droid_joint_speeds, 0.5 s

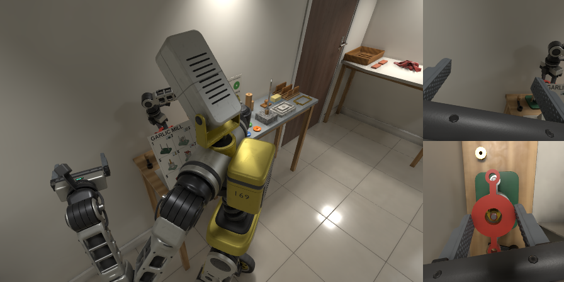R joints 93 43 -102 79 85 -92 -38, 510 -315 173, -7 -25 -97, -96 28 0, 56. L joints 19 31 27 143 -103 76 -5, 396 219 439, 79 -62 -7, -62 -78 -8, 110. Torso joints 478. Base. Camera -168 489 898, 33 -70 -63, -91 -41 -3

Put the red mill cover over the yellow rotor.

[-0.11, -0.02, -0.01, -0.04, -0.05, 0.10, 0.01, 0.58, 0.00, 0.00, 0.00, 0.00, 0.00, 0.00, 0.00, 0.00, 0.000, 0.000, 0.000, 0.000]
